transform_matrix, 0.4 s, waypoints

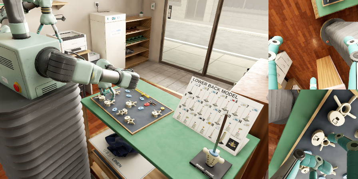R 458 -33 80, 1 -1 -100, 98 -20 1, 63, tips 0 28 102, 39 22 147, -39 23 147. L 344 296 454, 0 0 -100, 0 -100 0, 142, tips 0 82 147, 71 -41 147, -71 -41 147. Base. Camera -354 -806 778, 73 48 -49, 57 -82 3
right matrix: 0.198 0.980 0.009 0.458 0.980 -0.198 -0.007 -0.033 -0.005 0.010 -1.000 0.080; gripper: 0.063; thumb: 0.000 0.028 0.102; index: 0.039 0.022 0.147; middle: -0.039 0.023 0.147
left matrix: 1.000 0.001 -0.002 0.344 0.001 -1.000 -0.002 0.296 -0.002 0.002 -1.000 0.454; gripper: 0.142; thumb: 0.000 0.082 0.147; index: 0.071 -0.041 0.147; middle: -0.071 -0.041 0.147
base: 0.000 0.000 0.000

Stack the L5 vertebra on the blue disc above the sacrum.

right matrix: 0.177 0.984 -0.003 0.456 0.984 -0.177 -0.001 -0.030 -0.002 -0.003 -1.000 0.030; middle: -0.038 0.022 0.147
left matrix: 1.000 0.000 -0.002 0.344 0.000 -1.000 -0.001 0.296 -0.002 0.001 -1.000 0.454
